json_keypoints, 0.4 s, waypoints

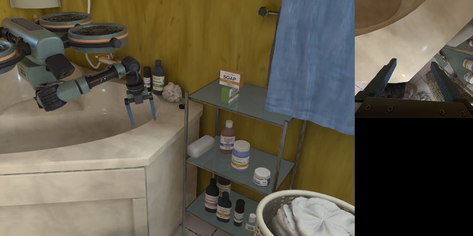R 426 246 241, 2 17 -98, 49 86 16, 80. Camera 1425 -414 884, -67 57 -47, 64 77 1
{"arm": {"points": [423.6, 224.9, 359.6, 401.5, 202.9, 233.4, 450.1, 288.8, 249.6]}}

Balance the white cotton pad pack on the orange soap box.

{"arm": {"points": [378.1, 355.5, 347.7, 354.2, 362.6, 220.1, 426.2, 425.5, 249.3]}}
